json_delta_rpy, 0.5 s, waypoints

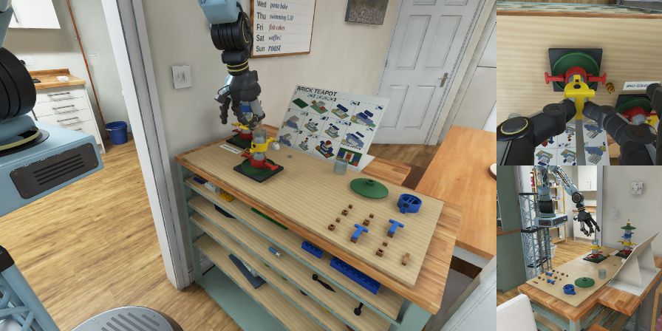R 582 -279 218, 31 -3 -95, 32 94 7, 5, tips 0 -15 175, 30 94 177, 0 13 177, -30 95 177. Camera -103 -609 471, 79 38 -48, 44 -90 1

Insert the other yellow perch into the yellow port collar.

{"arm": {"position": {"x": 6.7, "y": 2.8, "z": -9.3}, "rotation": {"roll": 0.3, "pitch": -0.5, "yaw": 1.8}, "grip": 0.00, "thumb": {"thumb_x": 0.0, "thumb_y": 22.8, "thumb_z": -11.3}, "index": {"index_x": 0.0, "index_y": -0.1, "index_z": 0.1}, "middle": {"middle_x": 0.0, "middle_y": -37.1, "middle_z": -21.7}, "ring": {"ring_x": 0.0, "ring_y": 0.2, "ring_z": -0.7}}}
